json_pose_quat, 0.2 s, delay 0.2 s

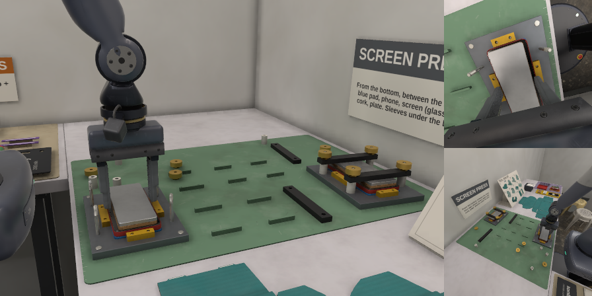R 325 -31 42, 0 0 -100, -100 1 0, 63. Base. Camera 236 -635 320, 37 88 -31, 92 -38 1
{"arm": {"position": [0.325, -0.031, 0.042], "rotation": [0.001, 0.702, -0.712, 0.001], "gripper": 0.063}, "base": [0.000, 0.000, 0.000]}

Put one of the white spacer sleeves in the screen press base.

{"arm": {"position": [0.323, 0.046, 0.063], "rotation": [0.001, 0.702, -0.712, 0.002], "gripper": 0.026}}
